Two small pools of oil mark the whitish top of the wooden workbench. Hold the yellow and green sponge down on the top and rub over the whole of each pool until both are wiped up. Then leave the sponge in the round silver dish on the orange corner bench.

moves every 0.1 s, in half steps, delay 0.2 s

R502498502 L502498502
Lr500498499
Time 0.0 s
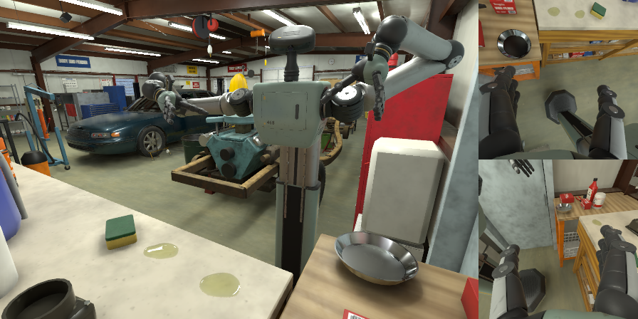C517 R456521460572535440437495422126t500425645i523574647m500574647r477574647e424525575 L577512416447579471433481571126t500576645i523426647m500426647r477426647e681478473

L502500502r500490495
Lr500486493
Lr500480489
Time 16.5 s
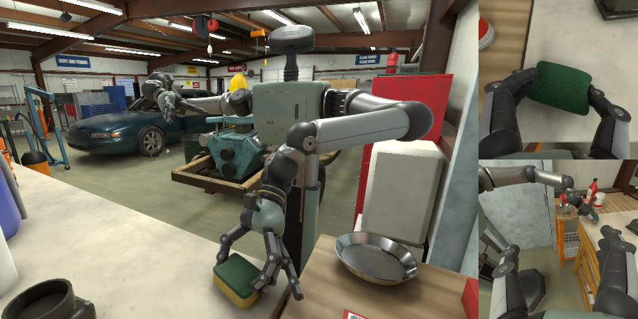C517 R456521460572535440437495422126t500425645i523574647m500574647r477574647e424524576 L500583338460568438418504557079t500552645i523460646m500455647r477400631e603522394

L528450504500498500500
L535438508
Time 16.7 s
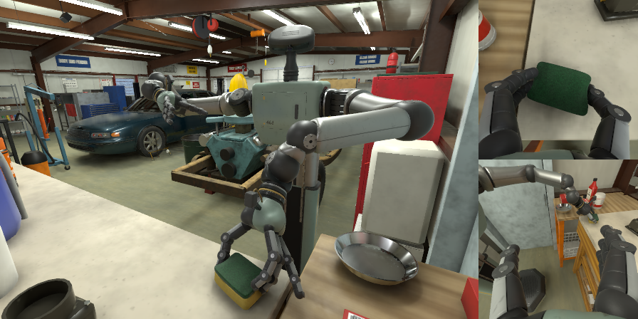C517 R455521460572535440437495422126t500425645i523574647m500574647r477574647e424524576 L501581338461568438418504557078t500552645i523461646m500455647r477400631e604522394

L547442511500498500500
L559454513
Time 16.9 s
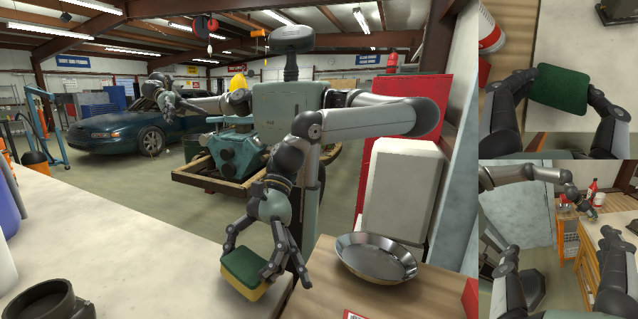C517 R456521460572535440437495422126t500425645i523574647m500574647r477574647e424524576 L504575338461568437417504556078t500552645i523461646m500455647r477400631e607519394

L575472516500498500500
L587486519500496500500
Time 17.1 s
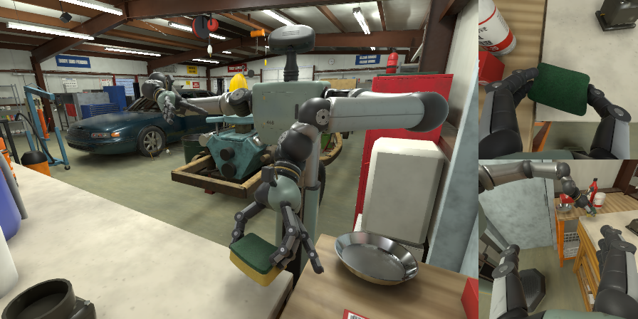C517 R456521460572535440437495422126t500425645i523574647m500574647r477574647e424524576 L510570340461568437417505556078t500552645i523461646m500455647r477400631e611517395

L595496520500496500500
L597498522500496500500
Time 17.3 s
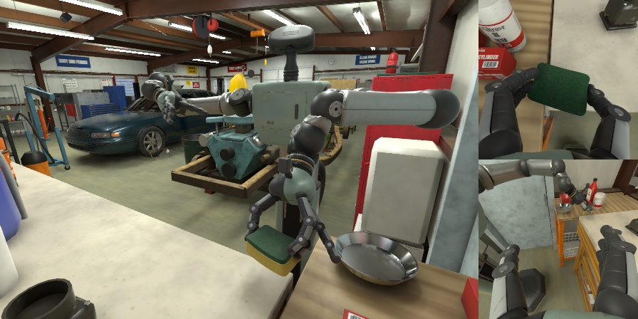C517 R455521460572535440437495422126t500425645i523574647m500574647r477574647e424524576 L518567341462567437417505555078t500552645i523461646m500455647r477400631e618515395

L597498522502496500500
L593498521502496500500
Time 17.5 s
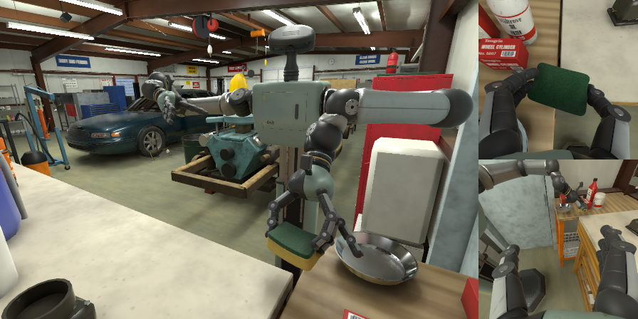C517 R456521460572535440437495422126t500425645i523574647m500574647r477574647e424524576 L529567344463567436416505554078t500552645i523461646m500455647r477400631e627515397

L589498521500496500500
L579500519
